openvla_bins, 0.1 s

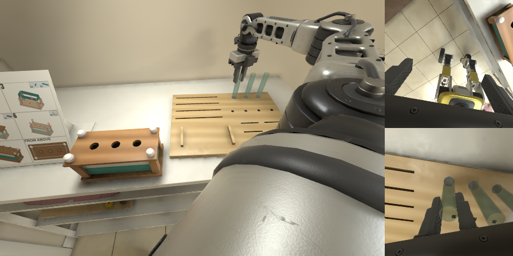R 206 -219 676, 1 67 74, 90 -32 28, 22. L -358 47 59, 0 67 74, 65 -56 51, 110. Base. Head -49 48. Camera 1329, 0 -67 -74

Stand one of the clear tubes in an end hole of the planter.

127 123 121 128 128 128 0 128 128 128 128 128 128 255 128 128 128 128 128
